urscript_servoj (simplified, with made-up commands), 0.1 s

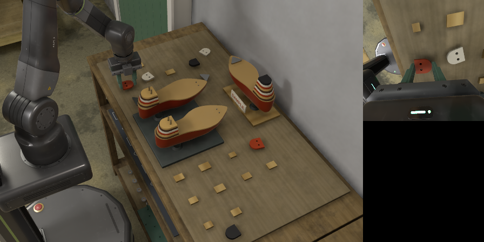R joints -33 34 110 0 36 -53, 409 151 886, 0 0 -100, 100 -8 0, 43. Torso joints 467. Base. Camera 106 -909 1919, 29 59 -76, 90 -44 0
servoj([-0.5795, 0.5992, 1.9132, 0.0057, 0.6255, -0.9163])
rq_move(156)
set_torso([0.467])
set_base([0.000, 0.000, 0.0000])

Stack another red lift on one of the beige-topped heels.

servoj([-0.5686, 0.5162, 1.8957, 0.0046, 0.7271, -0.8562])
rq_move(180)
set_base([0.000, 0.000, 0.0005])
